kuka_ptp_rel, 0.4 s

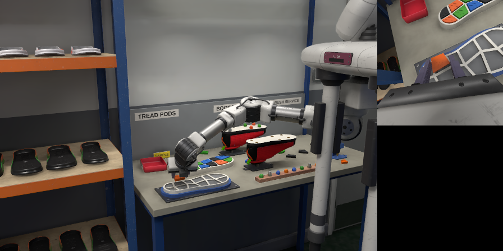R joints -52 97 -108 79 -116 102 128, 409 604 72, 71 3 -70, 3 -100 -1, 44. Torso joints 631. Base. Camera -907 768 597, 96 -15 -23, -16 -99 -2

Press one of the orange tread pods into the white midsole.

PTP_REL {A1 -0.18, A2 -0.21, A3 -0.05, A4 -0.36, A5 0.08, A6 0.07, A7 0.10}
GRIP(33.2)
